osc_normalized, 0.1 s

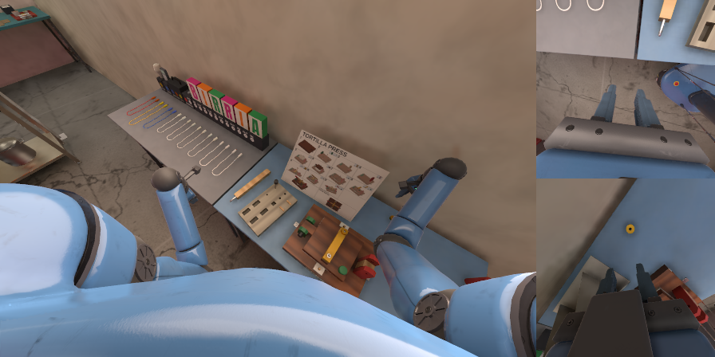R 511 -500 188, 0 0 -100, -93 -38 0, 38. L 383 381 198, 21 11 -97, -58 -79 -22, 34. Base. Camera 102 9 870, 53 9 -84, 16 -99 0

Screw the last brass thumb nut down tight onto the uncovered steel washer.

[0.000, 0.000, 0.000, 0.000, 0.000, 0.000, 0.19, 0.000, 0.000, 0.000, 0.000, 0.000, 0.000, 0.27, 0.042, -0.039, 0.009]
